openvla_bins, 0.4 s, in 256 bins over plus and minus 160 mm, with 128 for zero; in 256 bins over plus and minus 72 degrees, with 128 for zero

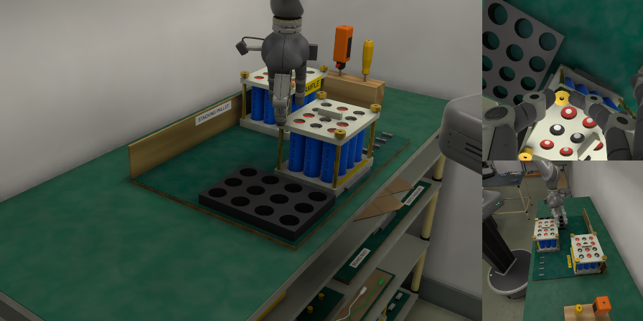R 89 -106 1204, -2 89 46, 18 -45 88, 16, tips 0 -22 175, 30 98 175, 0 17 177, -30 95 177. Base. Camera 623, 2 -89 -45

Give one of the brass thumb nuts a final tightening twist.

128 128 128 128 146 137 1 128 128 128 128 128 128 128 128 128 128 128 128 128 128 128
